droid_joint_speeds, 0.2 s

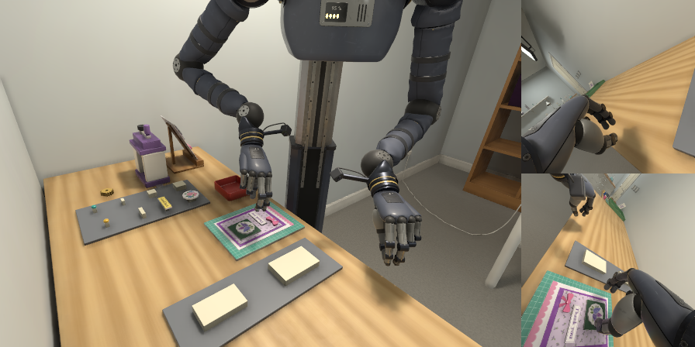R joints -36 39 -29 126 -27 -44 45, 269 -200 95, 15 -11 -98, 95 29 11, 56, tips 15 12 125, 24 82 126, 6 84 125, -10 40 66, -21 39 60. L joints -8 14 -42 95 119 42 -103, 444 71 74, 48 1 -88, -88 4 -48, 13, tips 15 -33 125, 24 -60 126, 6 -60 125, -10 -41 66, -21 -39 60. Torso joints 895. Base. Camera 883 -200 477, -89 1 -45, 0 100 2

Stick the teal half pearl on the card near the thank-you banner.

[-0.39, -0.14, 0.49, 0.07, -0.19, -0.08, 0.46, 0.62, 0.000, 0.016, 0.001, 0.000, -0.041, 0.001, 0.000, -0.041, 0.000, 0.000, 0.000, 0.000, 0.000, 0.000, 0.000, 0.00, 0.00, 0.00, 0.01, -0.01, 0.00, 0.00, 0.87, 0.000, 0.000, 0.000, 0.000, 0.000, 0.000, 0.000, 0.000, 0.000, 0.000, 0.000, 0.000, 0.000, 0.000, 0.000, 0.000, 0.000, 0.000, 0.00]
